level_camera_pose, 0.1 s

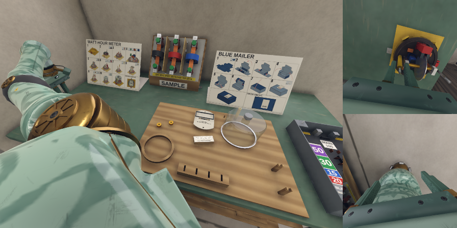R 216 928 -247, -1 100 0, -13 0 -99, 110. L -543 389 539, 0 100 1, -26 1 -97, 22. Base. Head 58 44. Camera 1368, 0 69 72, 100 0 0
R554732188499600500487500401110 L364597385500600501474501403022 B500500500 E500500

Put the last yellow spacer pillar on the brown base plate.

L364596385
